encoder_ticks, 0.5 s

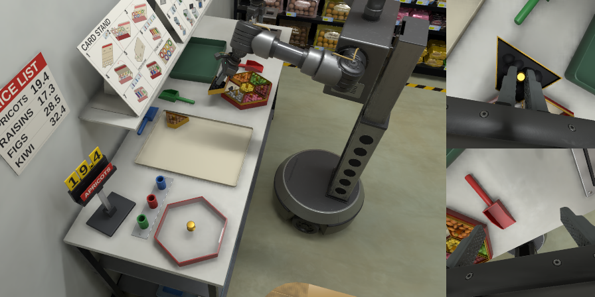R joints 111 25 -115 85 -75 20 159, 589 -241 203, 0 0 -100, -17 -98 0, 110. L joints 103 8 -120 93 -73 -16 23, 618 158 124, 44 24 -87, 48 -88 0, 13. Torso joints 751. Base. Camera 69 1313 1186, 26 -57 -78, -91 -41 -1
3308,2330,734,3018,1194,2274,3856,110,3215,2141,680,3105,1220,1861,2311,13,751,0,0,2048

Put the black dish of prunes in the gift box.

3308,2329,734,3017,1194,2274,3857,110,3227,1964,633,3067,1235,1929,2453,0,752,0,0,2048
